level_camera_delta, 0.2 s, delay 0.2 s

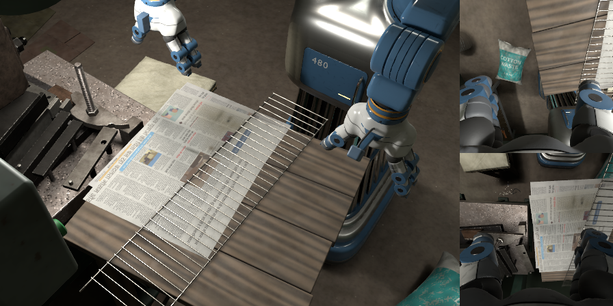R -132 609 768, 0 100 0, 80 0 -59, 115, tips 0 -72 116, 15 70 117, -15 70 117. L 230 616 488, 0 100 0, -80 0 59, 115, tips 0 72 116, 15 -71 117, -15 -71 117. Camera 771, 0 77 63, 100 0 0

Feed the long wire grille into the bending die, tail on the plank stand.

R505504495500494500492t500509500i500491500m500491500 L500501500500500500500
